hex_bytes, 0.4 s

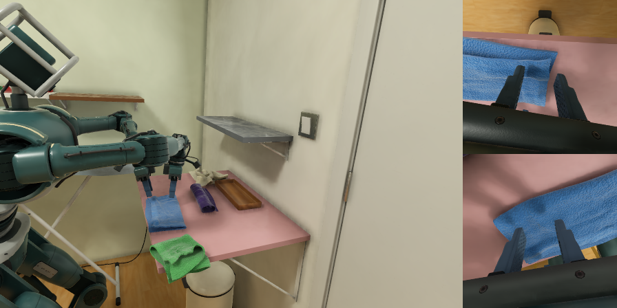R -211 434 982, -11 99 -5, 21 -3 -98, 40. L -306 439 992, 22 97 9, -23 -4 97, 40. Base. Camera 490, 2 26 97, 100 -7 0

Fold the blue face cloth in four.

7FB6868AD7F17B663AA357EA7818847EC7C169EA24800800800
